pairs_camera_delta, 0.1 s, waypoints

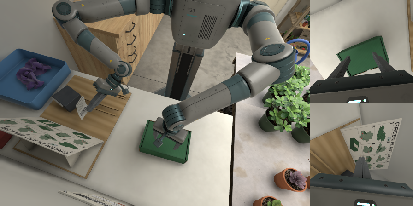R -321 27 767, -68 71 18, -40 -15 -90, 0. L 51 182 730, -5 52 85, -88 -43 21, 90. Base. Camera 875, 5 -53 -85

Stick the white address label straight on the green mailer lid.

R: position x=+59 y=+12 z=-3 rotation rx=-0.9 ry=-11.3 rz=-17.0 | L: position x=+0 y=+16 z=-10 rotation rx=+0.4 ry=-7.2 rz=-12.1 | base forward=+0 left=+1 turn_left=+0.0
